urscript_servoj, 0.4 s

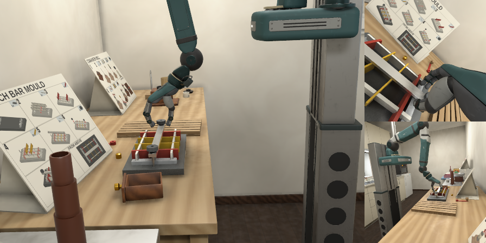R joints -4 64 127 -48 0, 461 46 81, 0 0 -100, 100 8 0, 39, tips 17 21 124, 24 74 126, 6 74 126. Torso joints 869. Base. Camera 183 1248 412, 16 -95 -26, -99 -15 -5
servoj([-0.0761, 1.1250, 2.2152, -0.8446, -0.0043])
rq_move(152)
set_thumb([0.017, 0.021, 0.124])
set_index([0.024, 0.074, 0.126])
set_middle([0.006, 0.074, 0.126])
set_torso([0.869])
set_base([0.000, 0.000, 0.0000])

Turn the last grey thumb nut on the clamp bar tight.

servoj([-0.0354, 1.1309, 2.2422, -0.8806, -0.0049])
rq_move(149)
set_thumb([0.016, 0.020, 0.125])
set_index([0.023, 0.074, 0.126])
set_base([0.000, 0.000, 0.0006])
